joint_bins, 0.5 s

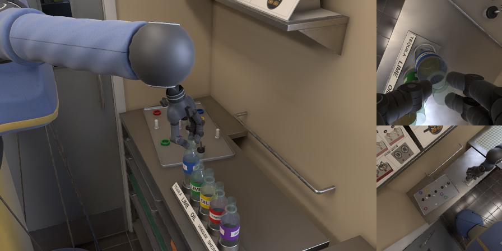R joints 105 60 -118 136 -69 -20 137, 579 -312 231, 25 2 -97, 88 42 24, 15, tips 0 -19 176, 15 18 177, -15 19 177. Torso joints 904. Base. Camera 197 -1327 919, 30 81 -50, 94 -35 0

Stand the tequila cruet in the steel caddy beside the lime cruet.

124 129 128 126 132 127 124 0 128 129 127 128 128 128 128 128 128 128 128 128 128
